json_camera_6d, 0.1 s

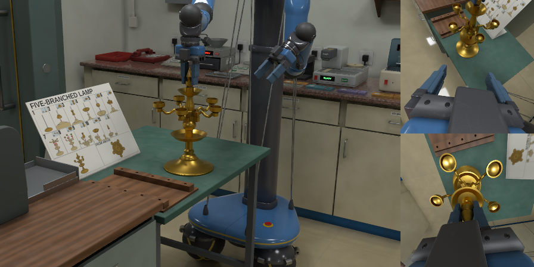R -37 -184 1855, -2 96 27, -85 -16 50, 30. L 235 -208 1946, -68 73 -3, -33 -27 90, 94. Base. Camera 673, 2 -96 -28
{"right": {"position": [-0.037, -0.184, 1.855], "rotation": [-0.526, 0.222, -0.821, -0.850, -0.161, 0.501], "gripper": 0.030}, "left": {"position": [0.235, -0.208, 1.946], "rotation": [-0.654, -0.625, -0.426, -0.331, -0.269, 0.904], "gripper": 0.094}, "base": [0.000, 0.000, 0.000]}

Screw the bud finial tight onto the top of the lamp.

{"right": {"position": [-0.037, -0.184, 1.858], "rotation": [-0.859, 0.130, -0.495, -0.512, -0.249, 0.822], "gripper": 0.025}, "left": {"position": [0.235, -0.208, 1.947], "rotation": [-0.654, -0.625, -0.425, -0.331, -0.268, 0.905], "gripper": 0.094}, "base": [0.000, 0.000, 0.000]}
